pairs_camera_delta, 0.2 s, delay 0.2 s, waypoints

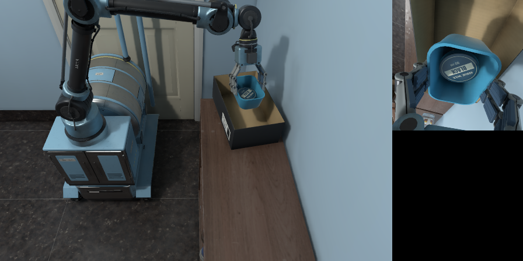R 194 -158 1065, 7 89 45, 98 -15 14, 93. Camera 858, 0 -66 -75

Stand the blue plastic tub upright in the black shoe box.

position x=+2 y=+29 z=+34 grip=-2
